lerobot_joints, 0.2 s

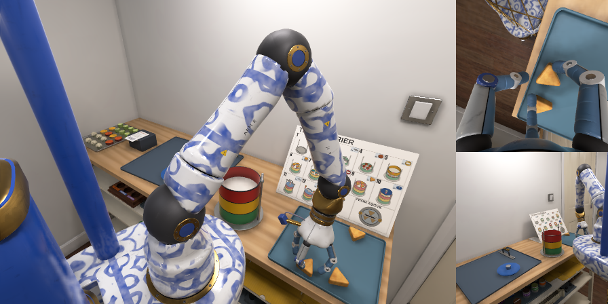R joints 5 36 -16 123 7 34 -29, 358 -127 62, -24 -2 -97, 97 6 -24, 52, tips 0 -14 140, 39 22 146, -39 22 147. Torso joints 579. Base. Camera -60 -309 648, 54 68 -50, 78 -62 0
{"j1.pos": 4.9, "j2.pos": 36.4, "j3.pos": -16.1, "j4.pos": 123.1, "j5.pos": 6.8, "j6.pos": 34.3, "j7.pos": -28.6, "grip.pos": 37, "thumb_x.pos": 0.0, "thumb_y.pos": -13.7, "thumb_z.pos": 140.3, "index_x.pos": 38.5, "index_y.pos": 22.0, "index_z.pos": 146.2, "middle_x.pos": -38.7, "middle_y.pos": 22.3, "middle_z.pos": 146.6, "t1.pos": 579.3, "forward.pos": 0.0, "left.pos": 0.0, "turn_left.pos": 0.0}

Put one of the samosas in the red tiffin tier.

{"j1.pos": 4.9, "j2.pos": 36.4, "j3.pos": -16.1, "j4.pos": 123.1, "j5.pos": 6.8, "j6.pos": 34.3, "j7.pos": -28.6, "grip.pos": 34, "thumb_x.pos": 0.0, "thumb_y.pos": -5.7, "thumb_z.pos": 137.3, "index_x.pos": 38.9, "index_y.pos": 22.0, "index_z.pos": 146.2, "middle_x.pos": -38.5, "middle_y.pos": 22.7, "middle_z.pos": 146.7, "t1.pos": 579.3, "forward.pos": 0.1, "left.pos": -0.2, "turn_left.pos": 0.0}
